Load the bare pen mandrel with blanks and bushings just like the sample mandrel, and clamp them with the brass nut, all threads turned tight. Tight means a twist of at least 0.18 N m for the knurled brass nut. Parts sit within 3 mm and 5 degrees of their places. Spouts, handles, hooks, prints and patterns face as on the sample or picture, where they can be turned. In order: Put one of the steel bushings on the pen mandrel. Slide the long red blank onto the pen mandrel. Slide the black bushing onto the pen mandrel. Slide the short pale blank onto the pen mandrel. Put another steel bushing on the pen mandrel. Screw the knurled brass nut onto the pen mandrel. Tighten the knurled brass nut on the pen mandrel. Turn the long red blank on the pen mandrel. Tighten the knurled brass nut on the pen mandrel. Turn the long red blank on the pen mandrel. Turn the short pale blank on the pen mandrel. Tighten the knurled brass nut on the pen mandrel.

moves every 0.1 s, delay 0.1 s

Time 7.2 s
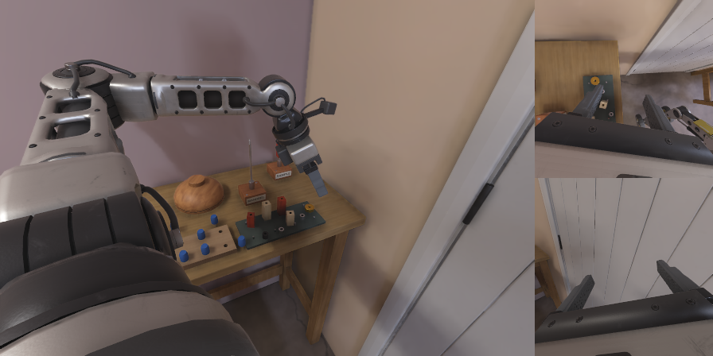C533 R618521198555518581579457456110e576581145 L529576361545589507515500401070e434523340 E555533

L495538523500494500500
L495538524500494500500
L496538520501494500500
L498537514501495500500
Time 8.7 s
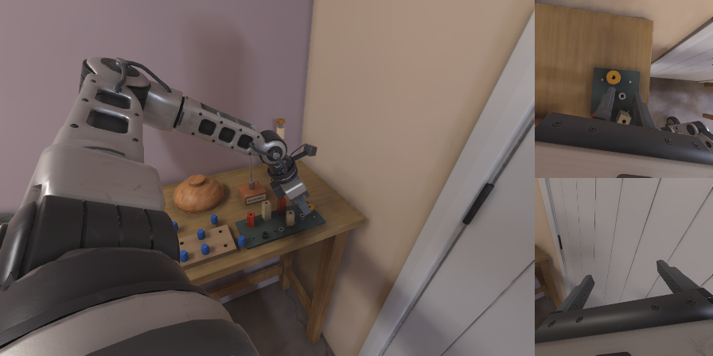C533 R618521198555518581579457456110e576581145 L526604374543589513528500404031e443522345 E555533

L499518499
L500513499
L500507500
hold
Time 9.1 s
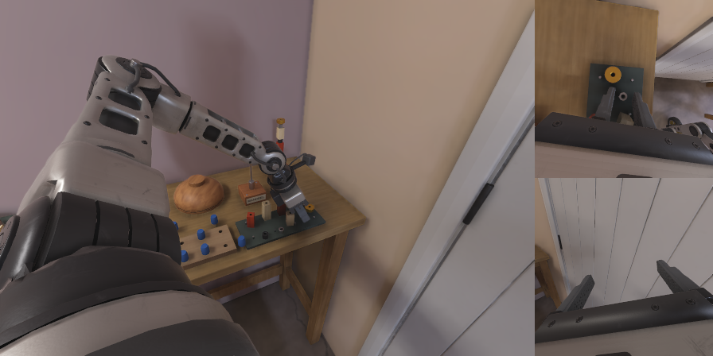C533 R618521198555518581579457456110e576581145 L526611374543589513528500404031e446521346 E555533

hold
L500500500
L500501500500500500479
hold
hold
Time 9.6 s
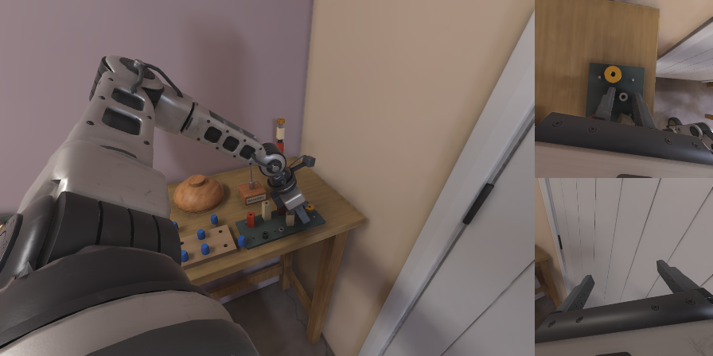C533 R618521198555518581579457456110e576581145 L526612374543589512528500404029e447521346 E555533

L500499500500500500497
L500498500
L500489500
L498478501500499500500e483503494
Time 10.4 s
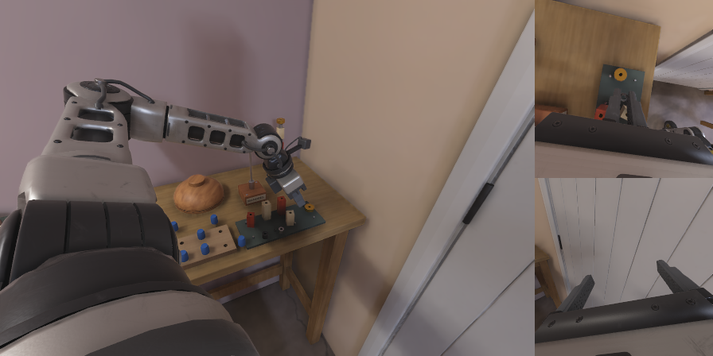C533 R618521198555518581579457456110e576581145 L522598377542589518540500408013e433533341 E555533

L466458518500476501500
L467457518500476501500
L468458518500476501500
L468458518500477501500
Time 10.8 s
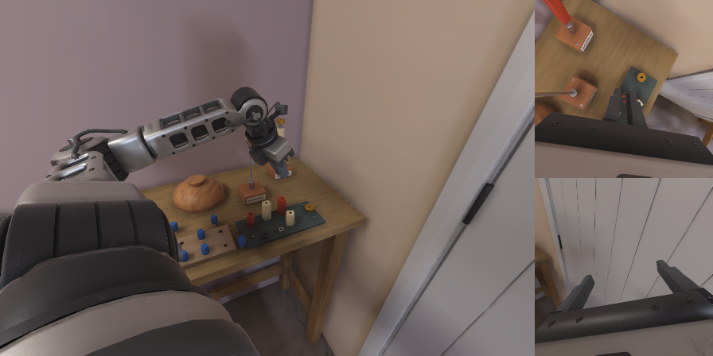C533 R618521198555518581579457456110e576581145 L509580384533589531568500427013e428549336 E555533

L465462518500477500500
L462469520500478500500
L465481518500484501500
L473491514500491501500
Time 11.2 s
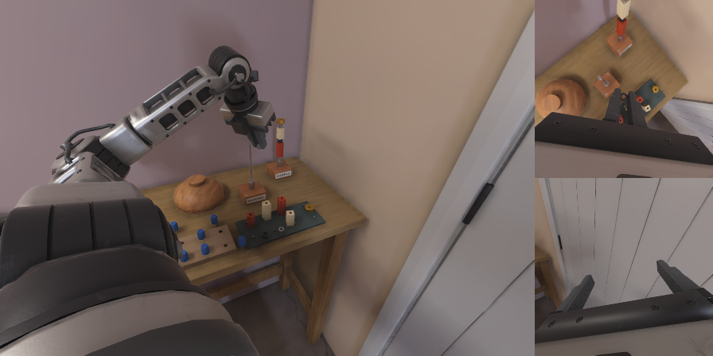C533 R618521198555518581579457456110e576581145 L494564392521589540589499454013e428549336 E555533

L485498508
L495500503
L499500501
hold
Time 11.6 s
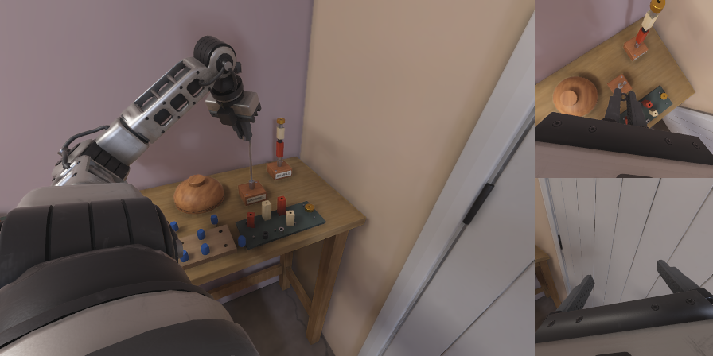C533 R618521198555518581579457456110e576581145 L486561395518589541592500461013e428551335 E555533

hold
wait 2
L503500507
L506501514
L506503514
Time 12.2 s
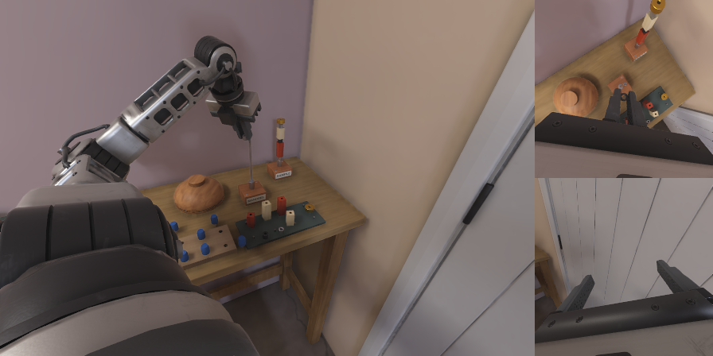C533 R618521198555518581579457456110e576581145 L487561397517589542592500461013e428549336 E555533

L505505510
L502504506
L501503502
L500505500
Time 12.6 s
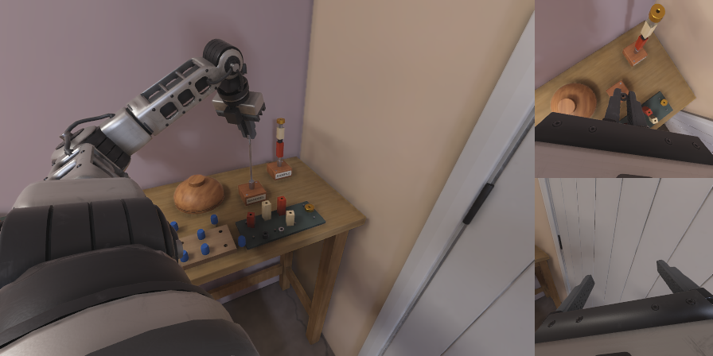C533 R618521198555518581579457456110e576581145 L489563401517589542592500461013e429545337 E555533

L500508499
L500515500
L500522500
L500532500e495513493
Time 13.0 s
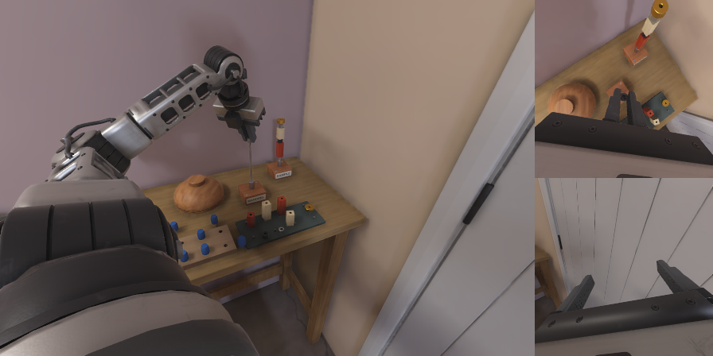C533 R618521198555518581579457456110e576581145 L489567401517589542592500461013e429548337 E555533

L500540500e495515492
L500542500e495516491
L500541500e496514492
L500537500e496510493
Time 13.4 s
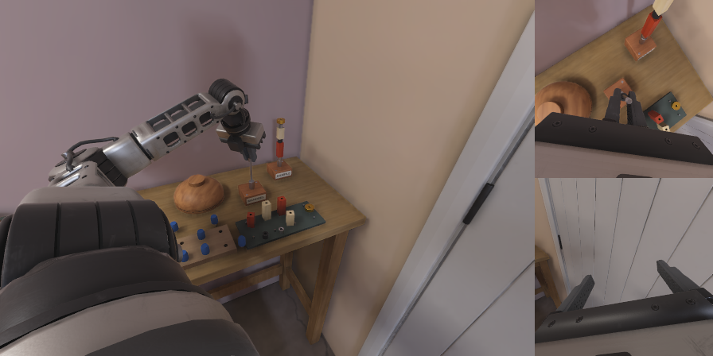C533 R618521198555518581579457456110e576581145 L489583401517589542592500461013e427554333 E555533

L500531500
L500521500
L500514500
hold
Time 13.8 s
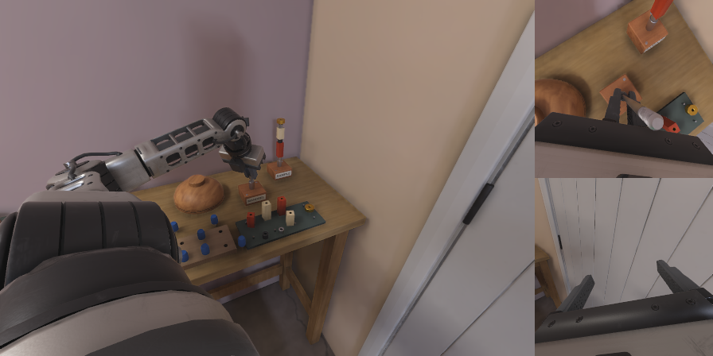C533 R618521198555518581579457456110e576581145 L489597401517589542592500461013e426558331 E555533

L499502500
hold
hold
L500500500500499500523
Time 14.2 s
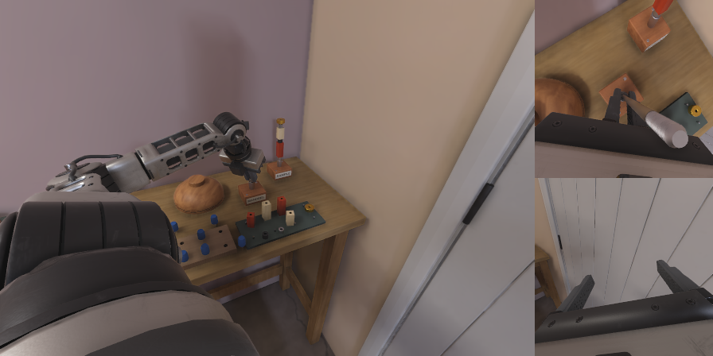C533 R618521198555518581579457456110e576581145 L489598401517589542592500461013e426558331 E555533

hold
hold
hold
L500499499
L497494493
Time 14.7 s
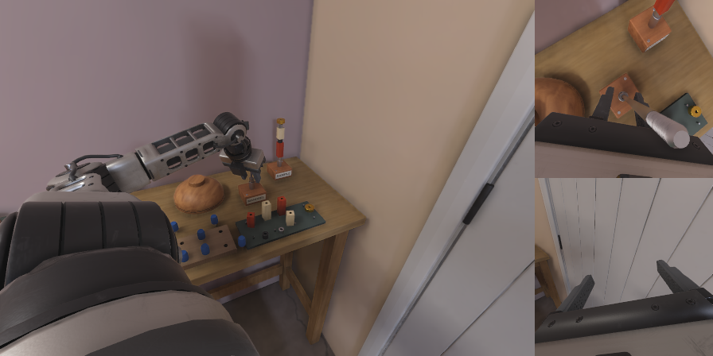C533 R618521198555518581579457456110e576581145 L489598401517589542592500462036e426558331 E555533

L496490485500502500500
L503488479500509500500
L512489476499518501500
L521493478499524501500
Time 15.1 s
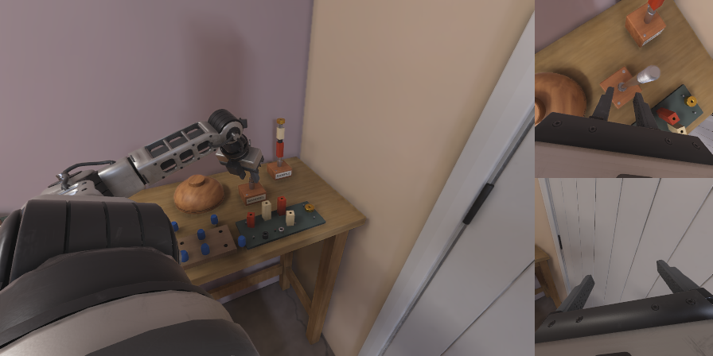C533 R618521198555518581579457456110e576581145 L488595396520589541590500457036e424561328 E555533

L527498480499527501500
L530500482499528501500
L530500482499528501500
L529500483499528500500
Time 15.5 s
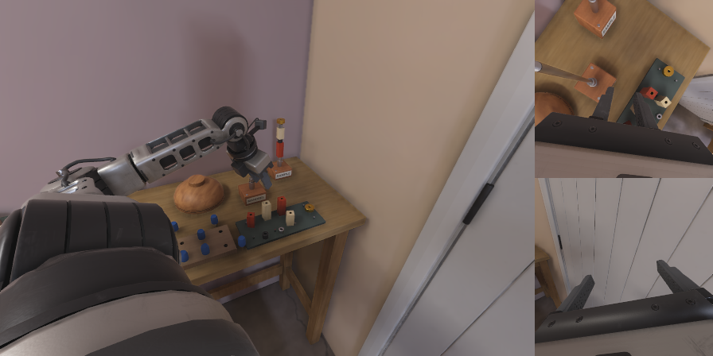C533 R618521198555518581579457456110e576581145 L499593387532590529566501425036e424559329 E555533

L526501484499526500500
L518506488499518500500
L509511494499509500500
L503508498
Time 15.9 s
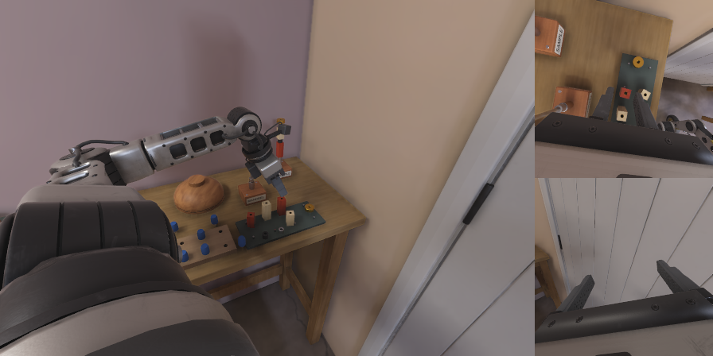C533 R618521198555518581579457456110e576581145 L510594380539591515536500407036e427552334 E555533

L501503499500501500500
hold
L500500500
L500501500
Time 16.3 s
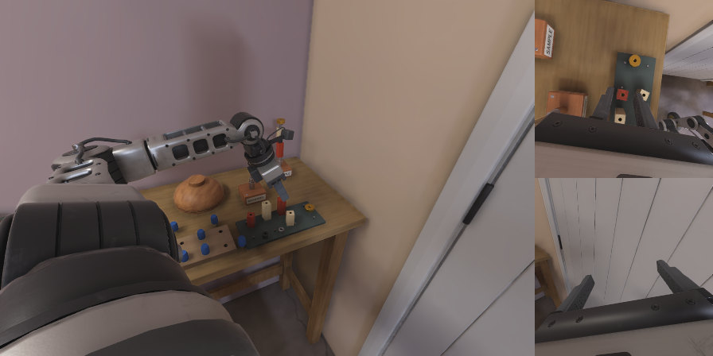C533 R618521198555518581579457456110e576581145 L511596379540591514532500405036e428552335 E555533

L500510500
L500519500e498499499
L500520500500501500500
L500515500
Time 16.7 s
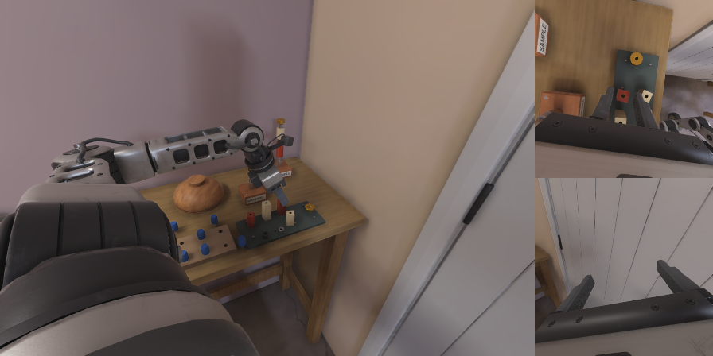C533 R618521198555518581579457456110e576581145 L511602379540591513532500405036e427552335 E555533

L500508501
hold
hold
hold
L500500500500500500479
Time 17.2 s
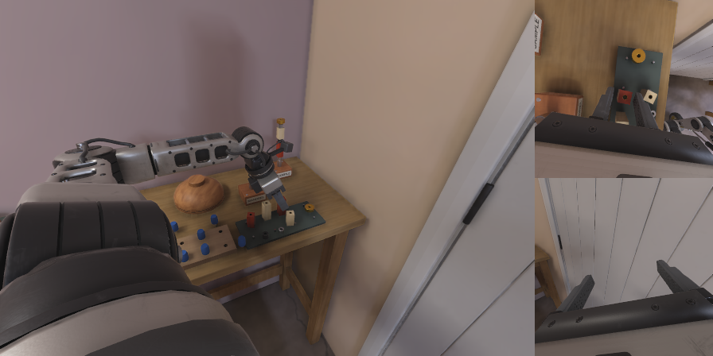C533 R618521198555518581579457456110e576581145 L511605379540591513532500405036e428552335 E555533

hold
hold
hold
L500494500
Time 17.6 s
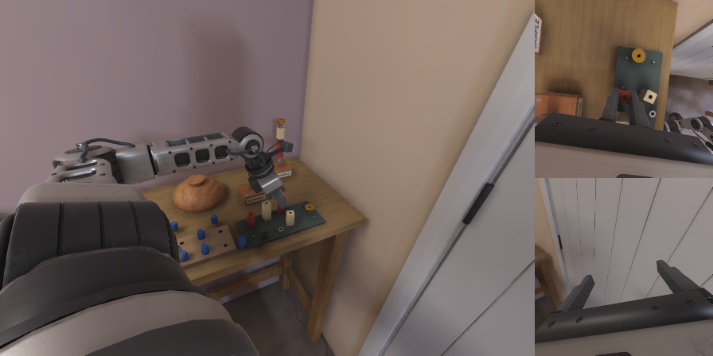C533 R618521198555518581579457456110e576581145 L511605379540591513532500405019e428552335 E555533

L500484500500500500494
L498471502500499500500
L493460507500498500500
L488454511500498500500
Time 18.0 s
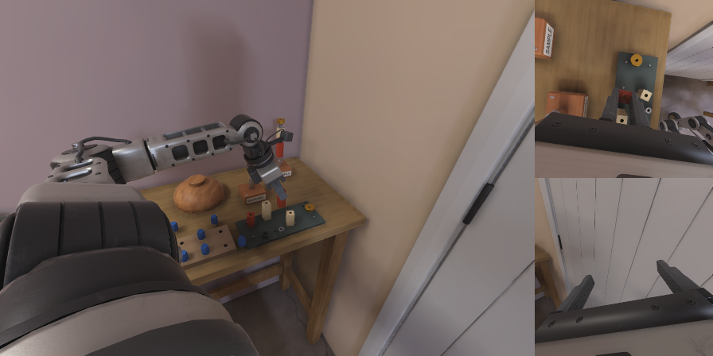C533 R618521198555518581579457456110e576581145 L510595380540591514533500405019e427551335 E555533

L486452513500498500500
L486452514500498500500
L485453515500498500500
L484453515500498501500
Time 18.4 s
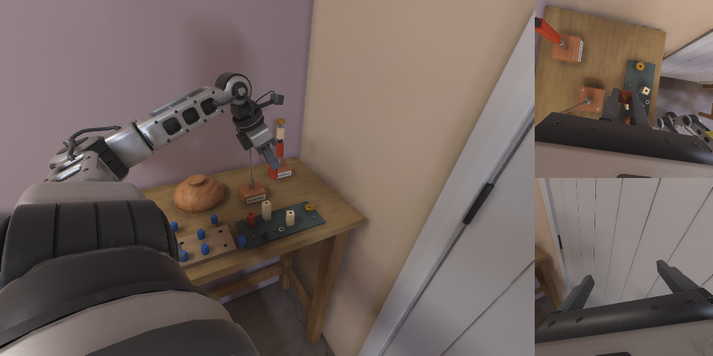C533 R618521198555518581579457456110e576581145 L504574386540590515536500407019e428549336 E555533

L484453516500497501500
L481459519500497500500
L475470524500498500500
L475485524500498500500
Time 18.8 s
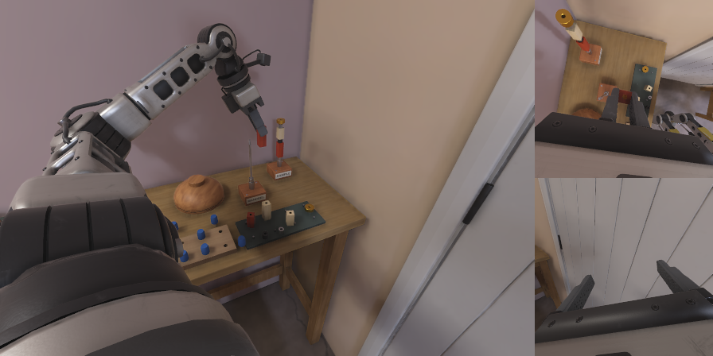C533 R618521198555518581579457456110e576581145 L496555394539591516539500408019e430540339 E555533

L482500518
L490507511
L496505505
L499502501
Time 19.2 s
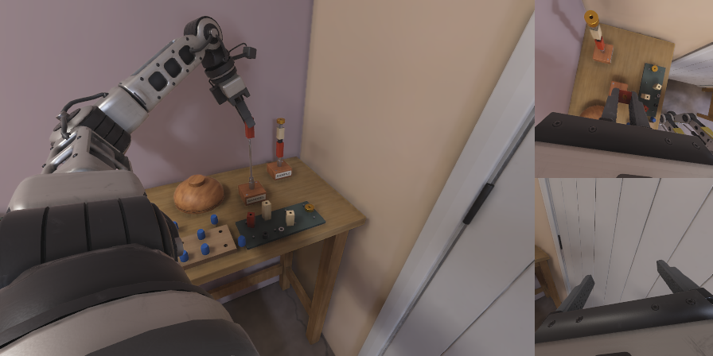C533 R618521198555518581579457456110e576581145 L489555401539591517540500408019e431538339 E555533

hold
hold
L500503500
L500505500
L500507500
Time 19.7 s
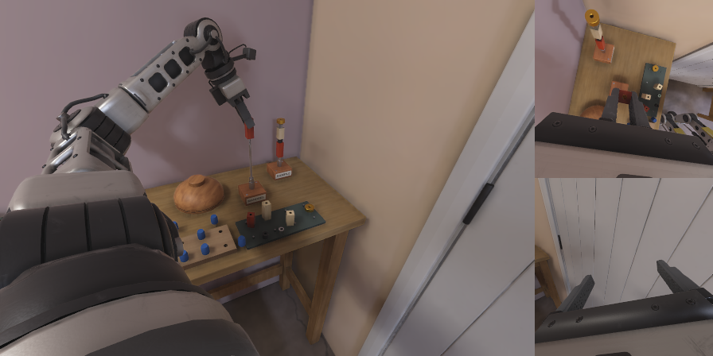C533 R618521198555518581579457456110e576581145 L489555401539591517540500408019e431539339 E555533

L500509500
L500514500
L500521500
L500529500
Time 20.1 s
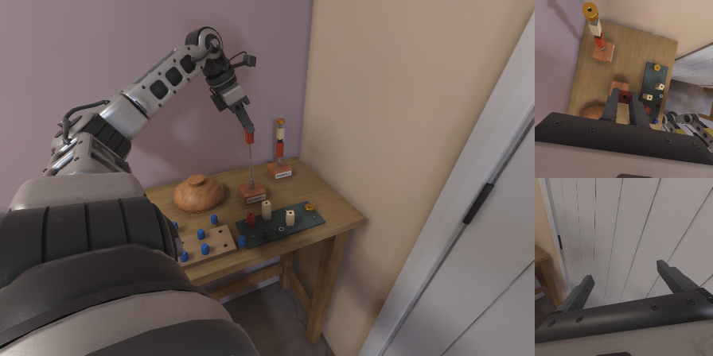C533 R618521198555518581579457456110e576581145 L489560401538591517540500408019e430541339 E555533

L500536500
L500539500e494516492
L500538500
L500533500
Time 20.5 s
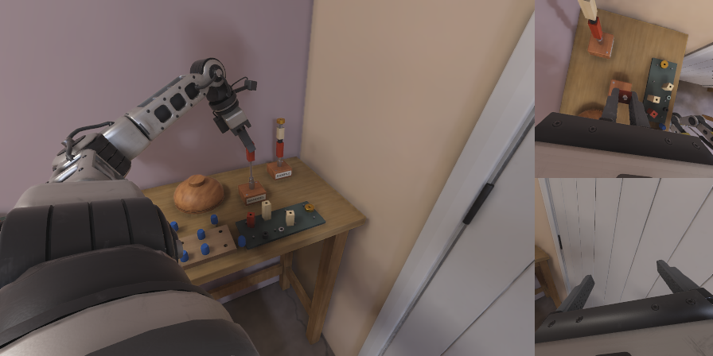C533 R618521198555518581579457456110e576581145 L489575401538591517540500408019e428549336 E555533

L500527500
L500519500
L500512500
L500505500
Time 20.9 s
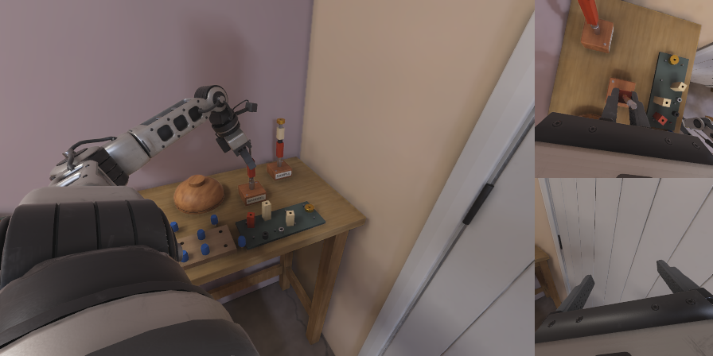C533 R618521198555518581579457456110e576582145 L489587401539591517540500408019e427553334 E555533

hold
hold
L500500499500500500514
hold
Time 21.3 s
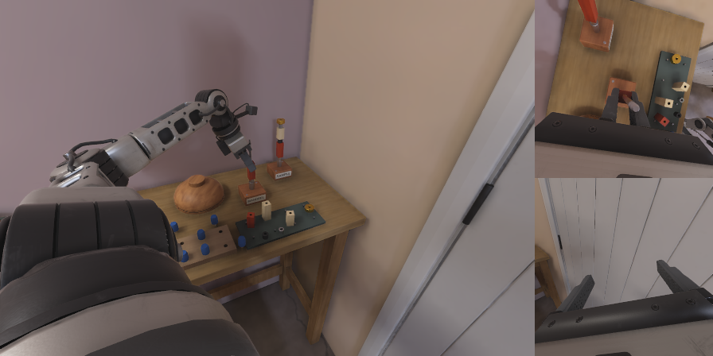C533 R618521198555518581579457456110e576582145 L489588401539591517540500408019e427554334 E555533

L500500500
hold
L495500498
L486499492
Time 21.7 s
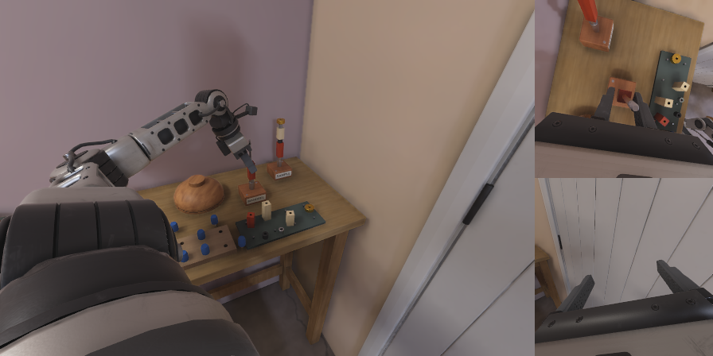C533 R618521198555518581579457456110e576582145 L489588401538591517540500408033e427554334 E555533

L487502480500497500500
L499508466500490500500
L511512457501485499500
L517513454501483499500
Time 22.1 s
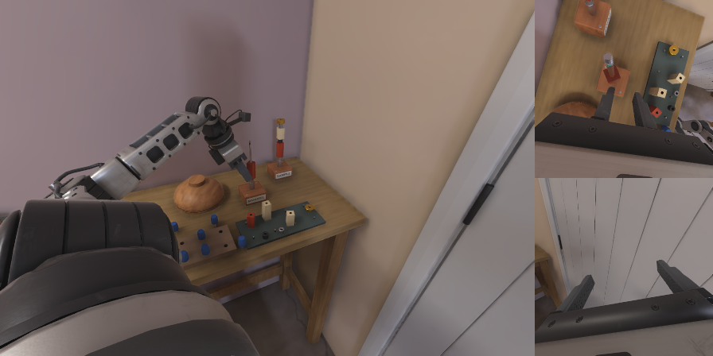C533 R618521198555518581579457456110e576582145 L486590389537590521549500413033e424563327 E555533

L519514454500482499500
L520515454500482499500
L520516455500483499500
L520517457500483499500
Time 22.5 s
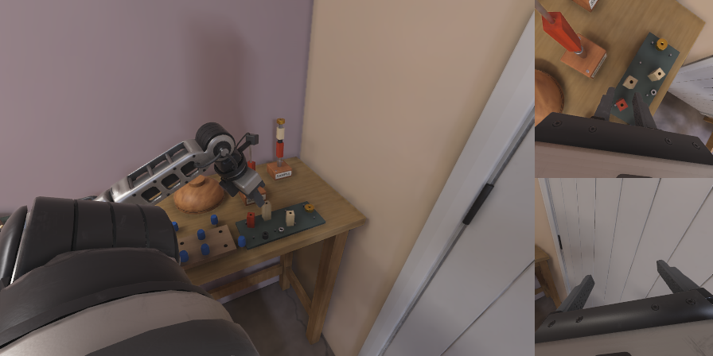C533 R618521198555518581579457456110e576581145 L494597369531590532571501429033e420572316 E555533

L515519466500485499500
L508521481500491499500
L503518493500496500500
L501509498
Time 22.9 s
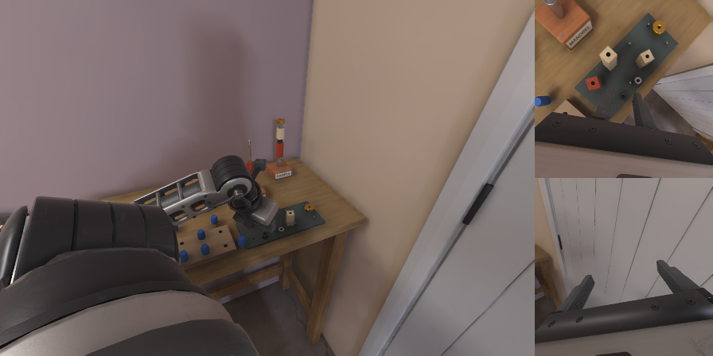C533 R618521198555518581579457456110e576581145 L500605357526589538582500443033e421576312 E555533

hold
hold
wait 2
L500507501
L500513501
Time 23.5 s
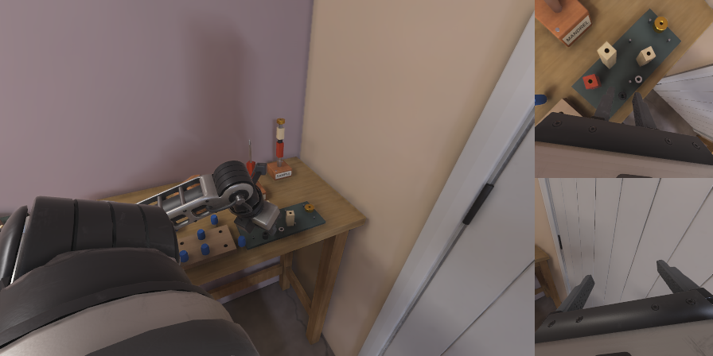C533 R618521198555518581579457456110e576582145 L500606357525589538582501443033e421577312 E555533

L500514500
L500510500
L500505500
hold
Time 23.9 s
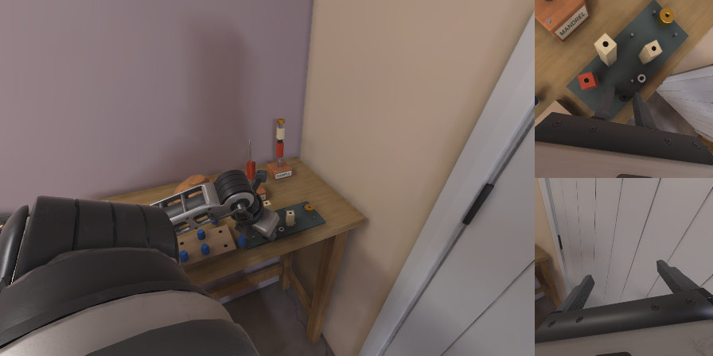C533 R618521198555518581579457456110e576582145 L500611357525589538582501443033e421578310 E555533

hold
hold
L500500500500500500479
hold
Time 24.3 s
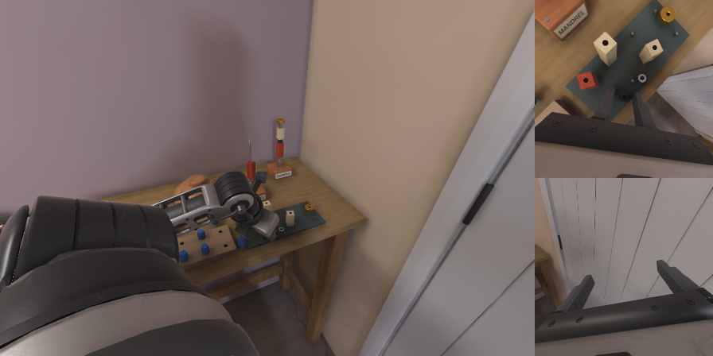C533 R618521198555518581579457456110e576582145 L500612357525589538582501443031e421578310 E555533

hold
hold
L500495500
L500485500500500500496
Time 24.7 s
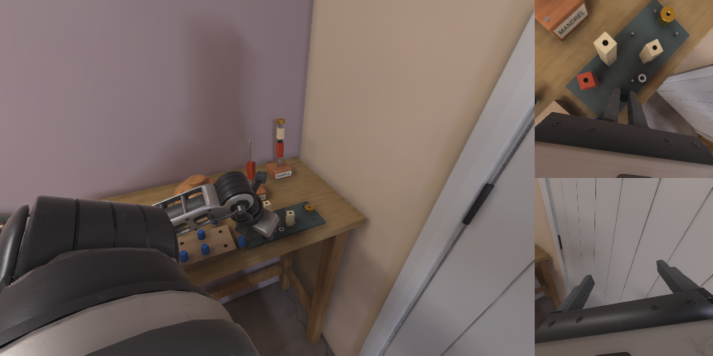C533 R618521198555518581579457456110e576582145 L500612357525589538582501443015e421578310 E555533

L499474506500499499500
L496464515500497500500
L494460522500496500500
L494459527500496500500
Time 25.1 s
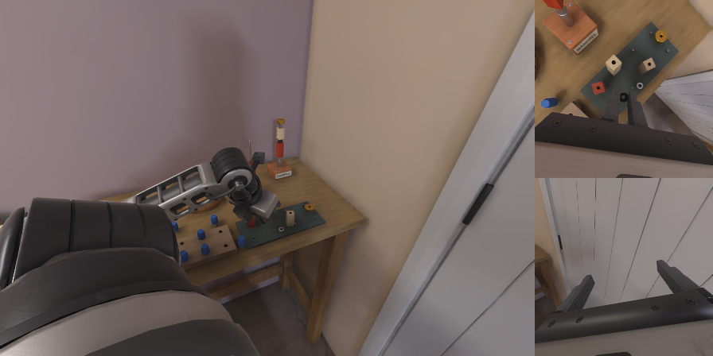C533 R618521198555518581579457456110e576582145 L499599362524589538584500446015e422576314 E555533

L493460529500495500500
L492460530500495500500
L492461530500496500500
L493461530500496500500
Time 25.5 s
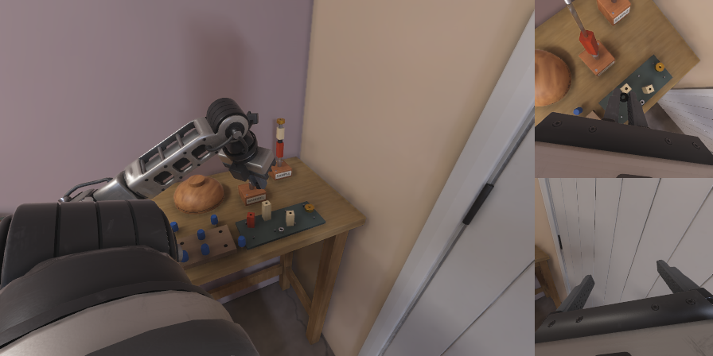C533 R618521198555518581579457456110e576582145 L495581374522589540588500452015e426568325 E555533

L493461531500495500500
L492461532500495500500
L491467534500496501500
L491477538501496500500
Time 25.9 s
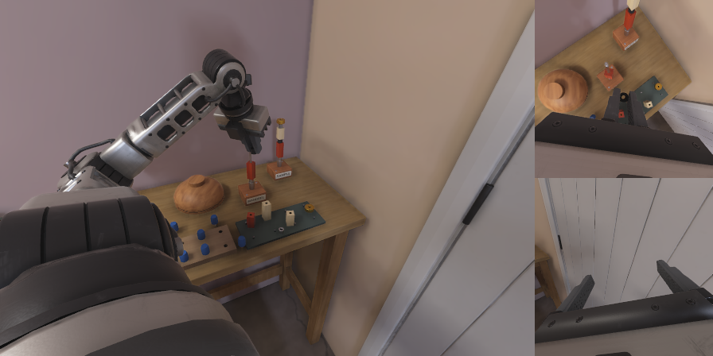C533 R618521198555518581579457456110e576582145 L492564388519589540591500458015e429556334 E555533

L491490535501496500500
L494503525
L497508514
hold
